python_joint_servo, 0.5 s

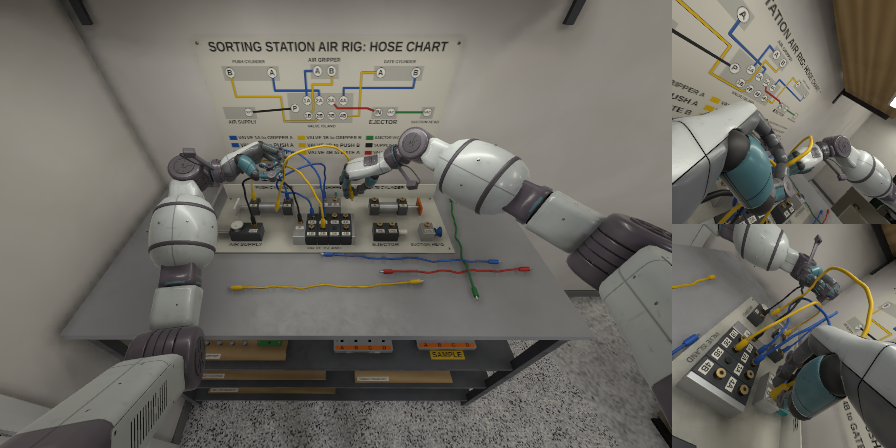R joints 72 36 -68 80 100 -48 -64, 794 -56 137, 31 19 -93, 4 98 21, 0, tips 19 49 152, 34 72 156, 9 61 152. L joints 41 13 6 79 93 -84 7, 735 137 259, -33 -92 -20, -91 37 -20, 0, tips 24 -47 134, 28 -65 136, 9 -56 78. Torso joints 563. Base. Head 0 45. Camera 117 -1 666, 71 0 -71, 0 -100 0
right.servo_j([1.252, 0.631, -1.188, 1.395, 1.752, -0.846, -1.120])
right.gripper.move(0.000)
right.move_thumb(0.019, 0.049, 0.152)
right.move_index(0.034, 0.072, 0.156)
right.move_middle(0.009, 0.061, 0.152)
left.servo_j([0.716, 0.219, 0.100, 1.371, 1.618, -1.459, 0.114])
left.gripper.move(0.000)
left.move_thumb(0.024, -0.047, 0.134)
left.move_index(0.028, -0.065, 0.136)
left.move_middle(0.009, -0.056, 0.078)
torso.move(0.563)
base.move(0.000, 0.000, 0.000)
head.move(-0.001, 0.785)

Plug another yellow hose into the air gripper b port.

right.servo_j([1.274, 0.450, -1.183, 1.129, 1.766, -0.863, -1.232])
right.move_thumb(0.024, 0.070, 0.144)
right.move_index(0.031, 0.055, 0.150)
right.move_middle(0.008, 0.055, 0.149)
left.servo_j([0.714, 0.218, 0.101, 1.367, 1.619, -1.460, 0.111])
left.move_thumb(0.028, -0.071, 0.119)
left.move_index(0.033, -0.043, 0.120)
